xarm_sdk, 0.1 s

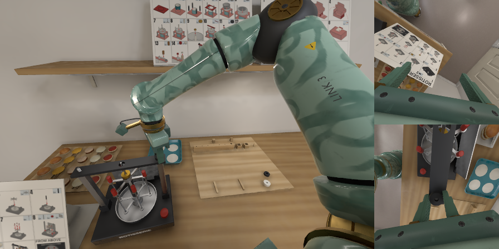R 421 -73 1212, 0 0 -100, 100 10 0, 28. L 450 601 1352, 0 0 -100, -1 100 0, 110. Base. Head -25 34. Camera 107 -37 1544, 76 -35 -55, -42 -91 0
right.set_servo_cartesian([421.2, -73.4, 1212.2, -179.8, -0.2, 95.7])
right.set_gripper_position(213)
left.set_servo_cartesian([449.5, 601.1, 1352.0, 179.8, -0.1, -179.5])
left.set_gripper_position(850)
base.move(0.0, 0.0, 0.0)
head.move(-24.7, 33.5)

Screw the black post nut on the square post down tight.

right.set_servo_cartesian([421.3, -74.1, 1211.7, -179.8, -0.1, 92.7])
right.set_gripper_position(0)
left.set_servo_cartesian([449.6, 601.0, 1352.1, 179.8, -0.1, -179.5])
